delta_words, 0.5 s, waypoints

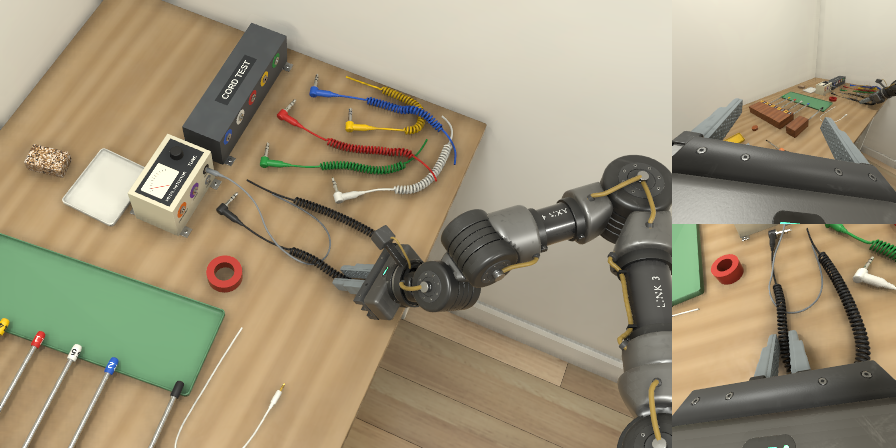R 58 1229 577, -65 67 36, 48 -1 87, 15. L -187 922 -172, -41 7 91, 88 30 37, 110. Base. Camera 2025, 3 88 48, 100 -3 0

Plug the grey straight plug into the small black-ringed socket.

R right 14 up 1 near 28 ccw 12 close 3 L right 0 B500500500
